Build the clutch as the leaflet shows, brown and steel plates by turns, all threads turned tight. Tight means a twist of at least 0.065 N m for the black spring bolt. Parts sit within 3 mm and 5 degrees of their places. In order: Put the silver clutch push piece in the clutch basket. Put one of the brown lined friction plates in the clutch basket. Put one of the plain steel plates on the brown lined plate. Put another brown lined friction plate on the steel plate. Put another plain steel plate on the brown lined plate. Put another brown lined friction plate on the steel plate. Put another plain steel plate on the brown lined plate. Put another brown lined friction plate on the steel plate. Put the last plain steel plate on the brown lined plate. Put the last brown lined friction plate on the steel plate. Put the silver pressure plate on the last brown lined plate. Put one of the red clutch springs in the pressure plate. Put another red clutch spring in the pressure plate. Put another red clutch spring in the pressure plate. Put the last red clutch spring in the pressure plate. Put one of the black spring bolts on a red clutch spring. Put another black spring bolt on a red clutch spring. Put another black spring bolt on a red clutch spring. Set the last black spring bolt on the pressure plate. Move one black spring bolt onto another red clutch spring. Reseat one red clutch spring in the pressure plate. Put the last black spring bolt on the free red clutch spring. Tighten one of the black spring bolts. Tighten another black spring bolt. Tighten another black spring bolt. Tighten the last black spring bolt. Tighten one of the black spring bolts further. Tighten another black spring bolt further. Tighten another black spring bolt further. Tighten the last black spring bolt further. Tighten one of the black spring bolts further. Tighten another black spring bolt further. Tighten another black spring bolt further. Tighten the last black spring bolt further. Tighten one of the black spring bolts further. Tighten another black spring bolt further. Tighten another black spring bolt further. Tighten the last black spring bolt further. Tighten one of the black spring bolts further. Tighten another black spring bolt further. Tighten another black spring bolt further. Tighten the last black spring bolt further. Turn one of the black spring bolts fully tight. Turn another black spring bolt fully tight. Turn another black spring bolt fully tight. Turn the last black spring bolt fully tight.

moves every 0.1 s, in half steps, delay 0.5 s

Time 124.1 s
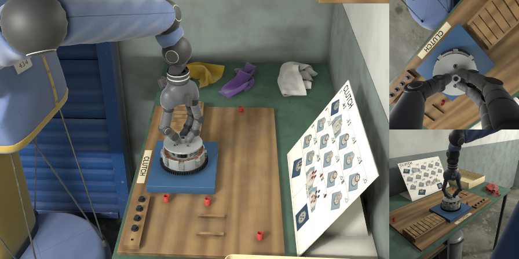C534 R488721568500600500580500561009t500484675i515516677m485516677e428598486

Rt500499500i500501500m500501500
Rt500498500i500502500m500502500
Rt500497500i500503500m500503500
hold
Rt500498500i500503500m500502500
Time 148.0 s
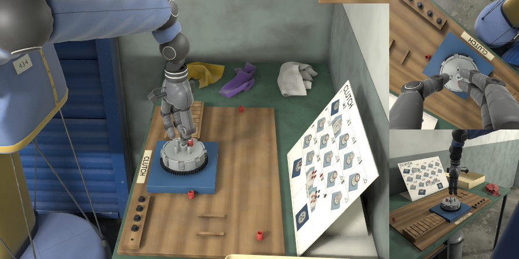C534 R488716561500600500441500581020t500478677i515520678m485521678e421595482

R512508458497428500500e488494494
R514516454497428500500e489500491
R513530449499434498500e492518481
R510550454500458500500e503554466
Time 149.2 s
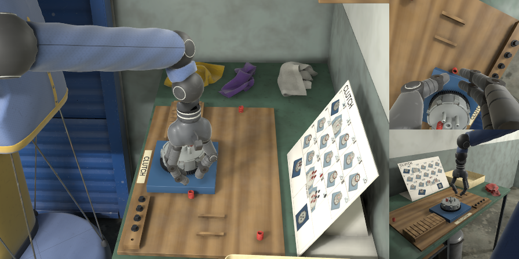C534 R495732535499600501403499476020t500478677i515520678m485521678e417605472

hold
hold
hold
R497500502
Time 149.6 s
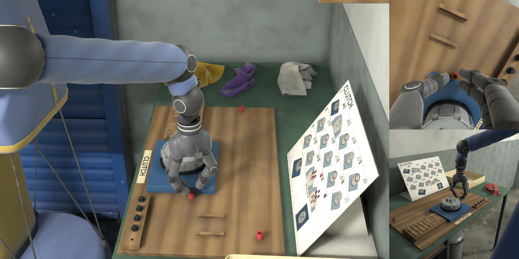C534 R495738535500600500403500476020t500478677i515520678m485521678e418608471

R494504502
R494506502
R497508502
R497508502
R497508502
R498508504
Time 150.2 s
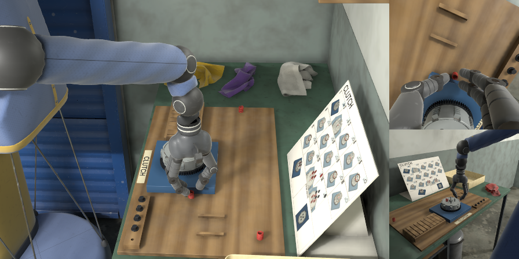C534 R495739535500600500403500476020t500478677i515520678m485521678e418608471

R500508503e505520494
R500508503e506530491
R498508501e502534486
R498506501e502528489
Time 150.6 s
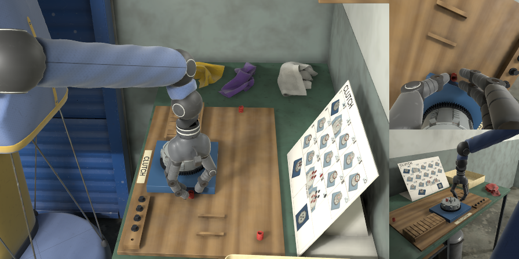C534 R494741535500600500403500476020t500478677i515520678m485521678e419610471

hold
hold
R498498504
hold
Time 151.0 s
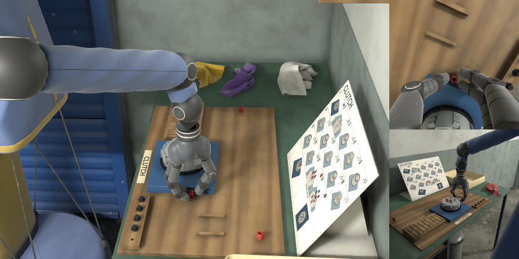C534 R494743535500600500403500476020t500478677i515520678m485521678e420614469

hold
Rt500504500i500496500m500496500
Rt500505500m500495500
Rt500505500i500496500m500495500
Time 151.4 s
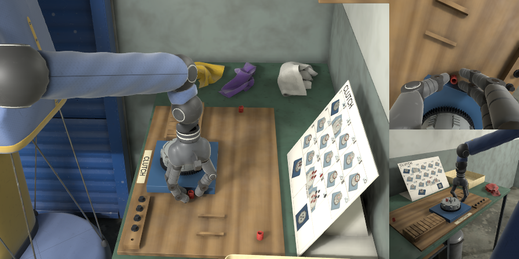C534 R494744535500600500403500476020t500478677i515520678m485521678e420615469

Rt500501500i500499500m500499500
Rt500503499i500498500m500498499
Rt500506498i500496499m500495498
hold
hold
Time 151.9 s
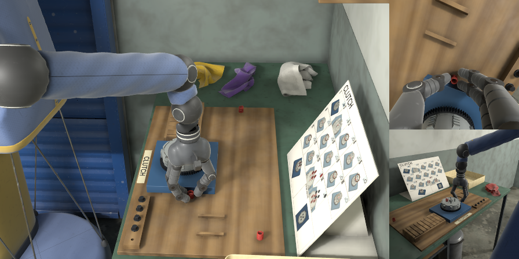C534 R494744535500600500403500476012t500482677i515517678m485517678e420615469

Ri500498499m500494498
hold
hold
R499484498
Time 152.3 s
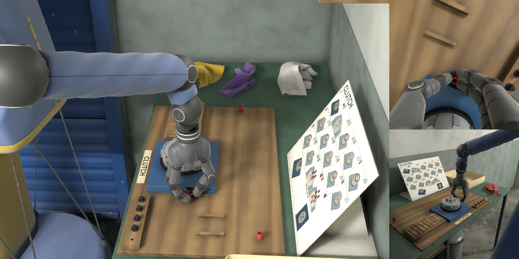C534 R494744535500600500403500476008t500485676i515514677m485516678e420615469

R498470497
R498456497
R498446501500504500500
R496438512500520500500
R490436524498540501500e494474509
R487442534498558501500e498476511
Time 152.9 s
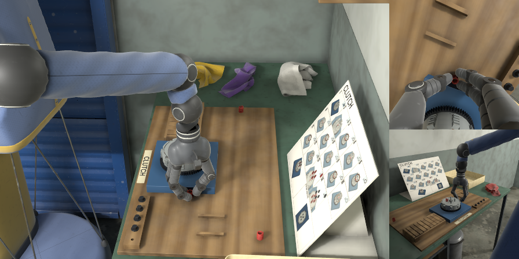C534 R494741535500600500403500476007t500485676i515512676m485516678e418614468

R487450541500570500500e502484510
R485456542500576500500e504484512
R484458543501576502500e502462523
R483460546501576502500e503460525
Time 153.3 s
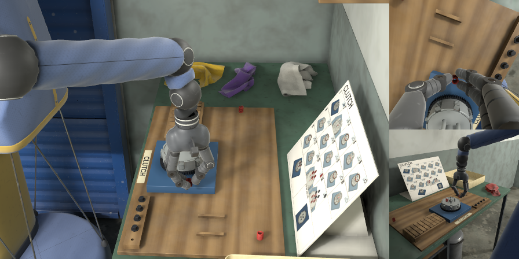C534 R494730536500600500400500490007t500485676i515512676m485516678e416609469

R484462550500576500500e507474520
R483470553500576500500e513492515
R483478556501576502500e517494517
R483486563503576500500e517474532
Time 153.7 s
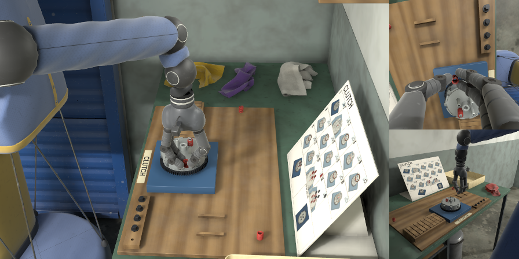C534 R491721544500600500409500541007t500485676i515512676m485516678e416603472

R479494568502574499500e520474535
R478498569500570500500e526492531
R481504564501566502500e532510524
R487510551503552500500e529514517
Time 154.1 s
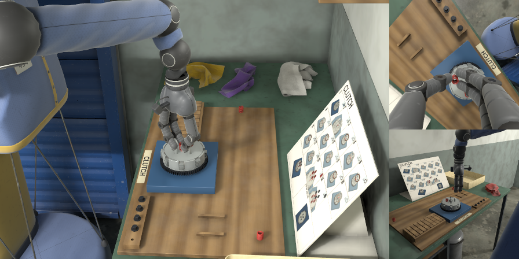C534 R488715555500600500443500582007t500485676i515512676m485516678e418598477

R491512536502536499500
R492514520500518500500
R496514508
R500510503
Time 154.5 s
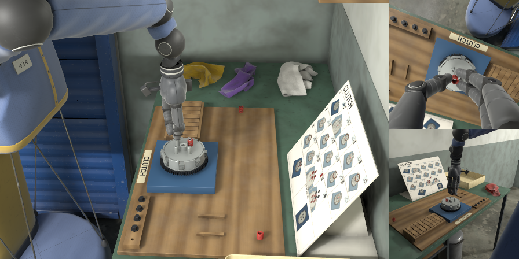C534 R484715568500600499491501600007t500485676i515512676m485516678e424595485

R500504503502500499500
hold
hold
hold
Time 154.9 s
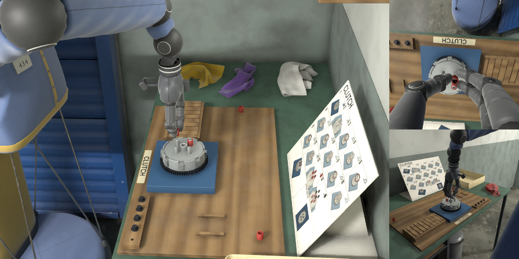C534 R483718573500600499508501600007t500485676i515512676m485516678e428596487

hold
hold
R498498501
hold
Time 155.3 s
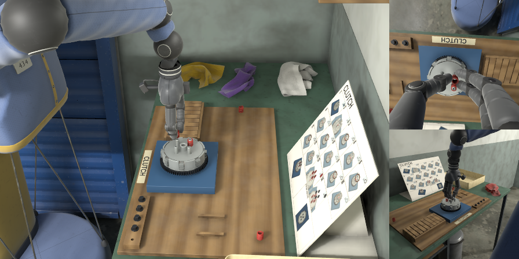C534 R483719573500600500508500600007t500485676i515512676m485516678e428597486

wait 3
R500500503
R500504503
R498506501
R498506501
R498508501
R500508503
R500508503
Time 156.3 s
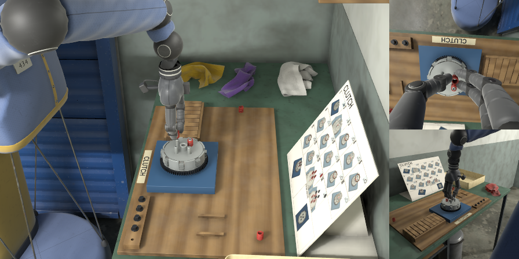C534 R483719573500600500508500600007t500485676i515512676m485516678e428598486

R500506503
hold
hold
hold
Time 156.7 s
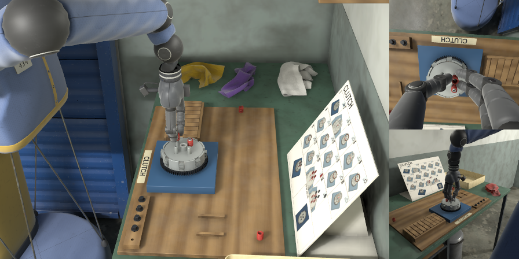C534 R483722573500600500508500600007t500485676i515512676m485516678e429599486

Rt500502499m500497499
Rt500501500m500499500
Rt500498500i500502500m500502500
Rt500497500i500503500m500503500
Rt500497500i500504500m500503500
hold
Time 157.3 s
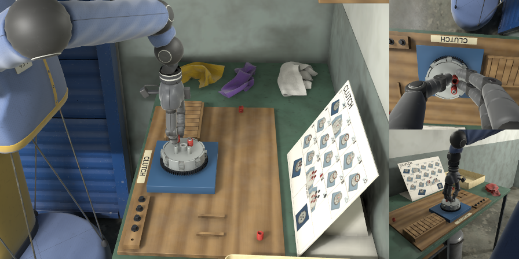C534 R483723573500600500508500600007t500485676i515512676m485516678e429600486

Rt500497500i500503501m500501500
Ri500503501
Ri500503501m500499500
R497496502
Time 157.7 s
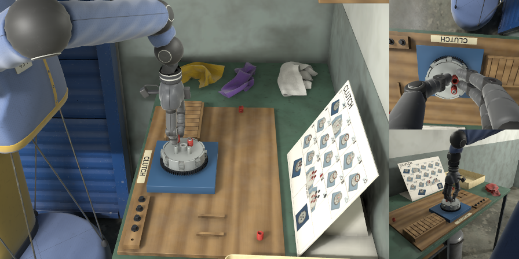C534 R483723573500600500508500600011t500483676i515514676m485519678e429600486

Ri500502501
hold
R500488503
R500472503
R511464488
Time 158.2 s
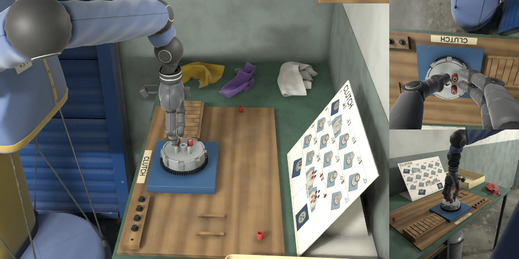C534 R483723573500600500508500600017t500479676i515518677m485520678e429600486

R530468459e477490484
R551478430e475498478
R566488413e478508476
R571496406e484514477
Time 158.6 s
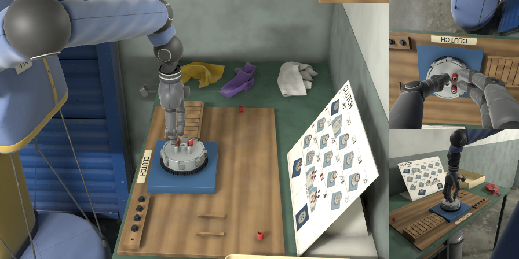C534 R483720573500600500507500600017t500479676i515519678m485519678e428599486

R573500405e492516481
R570504405e497518485
R569510403e502520489
R569514403e507522493
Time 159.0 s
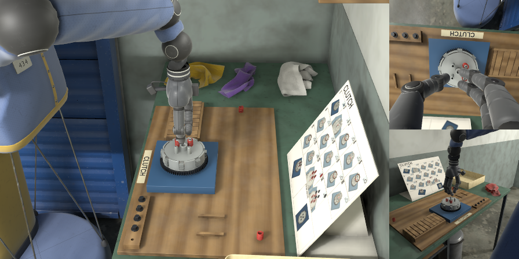C534 R492716560500600501507499600017t500479676i515519678m485519678e423597482

R569518400e512522496
R568520401
R568522401
R566524403
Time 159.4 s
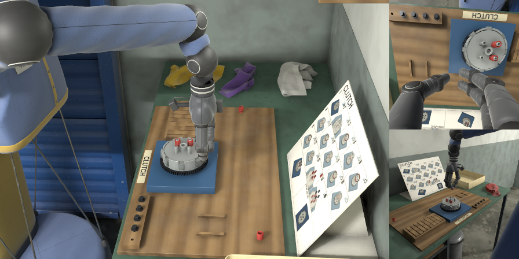C534 R509718537499600501507499600017t500479676i515519678m485519678e422600478

R566524405
R559524413e537526518
R552526425
R538532449496500498500
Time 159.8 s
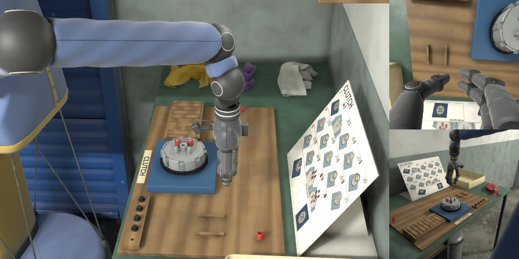C534 R522722518499600501507499600017t500479676i515519678m485519678e424605478

R521544471
R508546490
R502536499
R500518503
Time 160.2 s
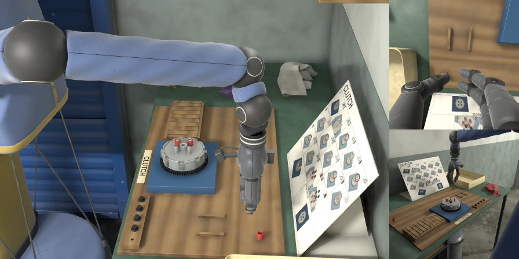C534 R534727500499600501507499600017t500479676i515519678m485519678e430610480

R498508504
hold
hold
hold
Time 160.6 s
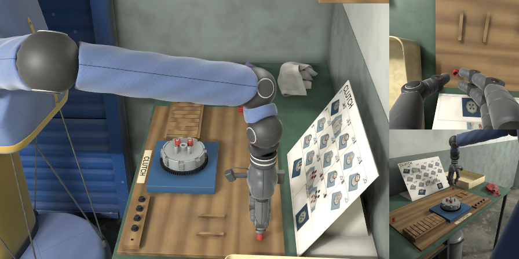C534 R537736495500600500508500600017t500479676i515519678m485519678e433616480

R500506503
R498516504e509528496
R497522502e509536491
R498522501e506534491
R500518503e509530496
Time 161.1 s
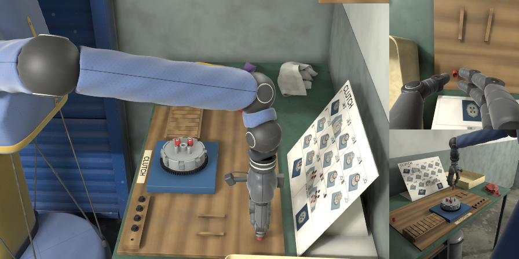C534 R537738495500600500508500600017t500479676i515519678m485519678e433617480

R498512504t500503500i500496500m500495500
R498504504500500500500t500504500i500495500
Rt500504500i500495500m500494500
Rt500504501i500496500
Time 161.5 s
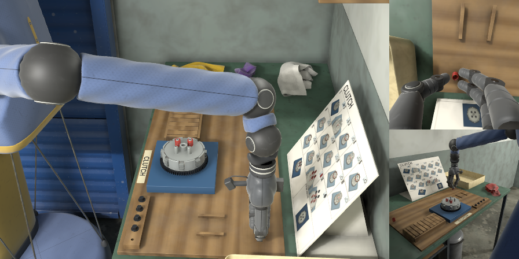C534 R537742495500600500508500600017t500479676i515519678m485519678e434621478

Rt500502499i500498499m500498499
Rt500504498i500497498m500496498
Rt500503498i500498499
Rt500503499i500498500m500496499
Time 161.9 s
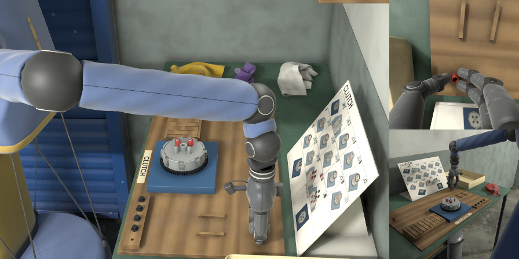C534 R537744496500600500508500600010t500483676i515515678m485515678e434623477

R498494501t500503499i500498500
R498478501t500504499i500497499m500495499
R498458504t500505498m500495498
R490438517i500497499
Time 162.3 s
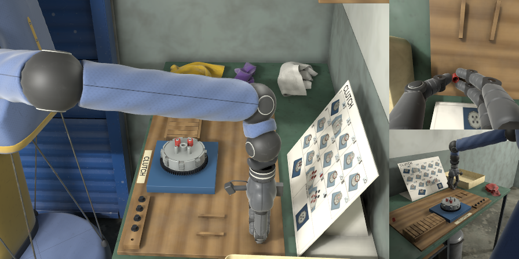C534 R537744496500600500508500600005t500485676i515512677m485513678e434623477

R477430533i500497499m500495498
R457436564e479462498
R440450588t500505498i500497499
R433456603
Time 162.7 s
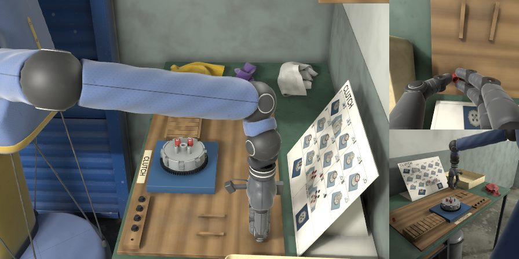C534 R537741496500600500508500600004t500485676i515512677m485513678e433621477

R431458604m500494498
R431460604t500506498i500496499e486476500
R430460605t500507497i500495498m500493497e489474505
R429462608e491454519
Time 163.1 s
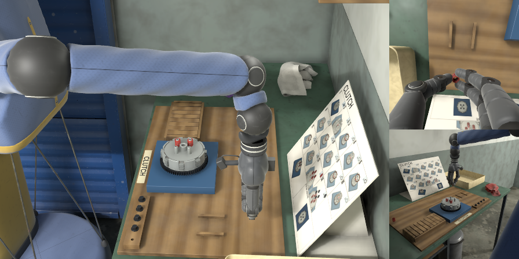C534 R529729507500600500508500600004t500485675i515511677m485512678e428613476

R429466608e493448525
R429472608e499462523
R431482604e504482517
R439492591e510492515
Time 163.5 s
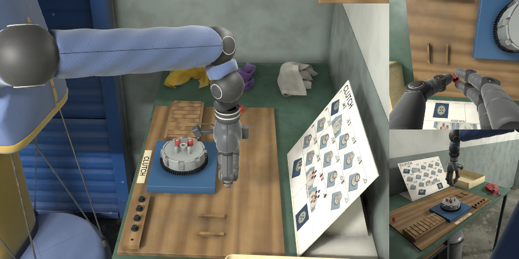C534 R515720528501600499508501600003t500486675i515510677m485512678e423607476

R448500575e514498512
R463508555e513506508
R476514536e511512502
R488516518t500506498i500497499m500494498e509514499
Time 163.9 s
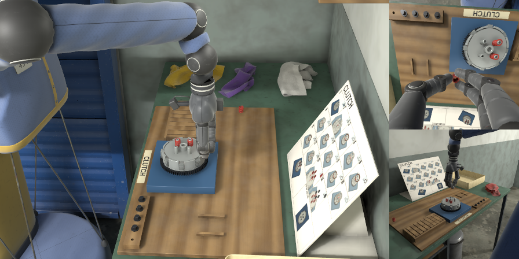C534 R501715550501600499508501600003t500486675i515510677m485512678e423598481

R496514508t500504499i500498499m500495498
R500510503
R500504503
hold
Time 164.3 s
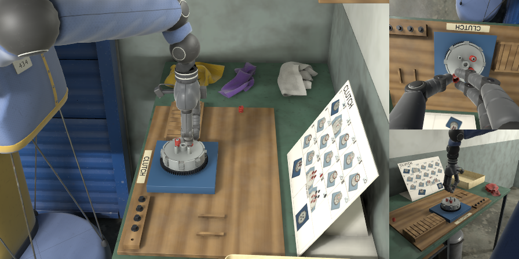C534 R493717561500600499508501600003t500486675i515510677m485512678e425598483

hold
hold
hold
hold
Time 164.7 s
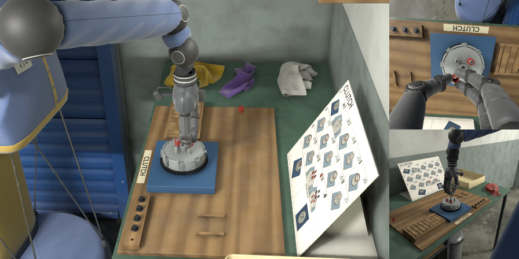C534 R493719562500600500508500600003t500485676i515510677m485512678e426599483

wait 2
R498498504
R497500507
R497504507
R499506506
R500506503
R500506503
R498508501
R497508502
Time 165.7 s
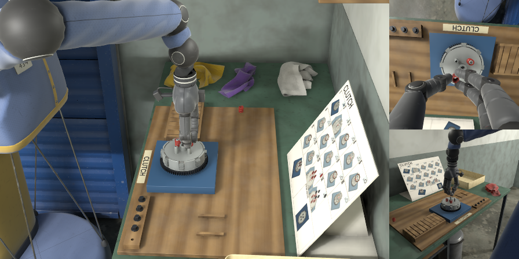C534 R493720563500600500508500600003t500485676i515510677m485512678e427599484

R497506502
hold
R500498503
hold
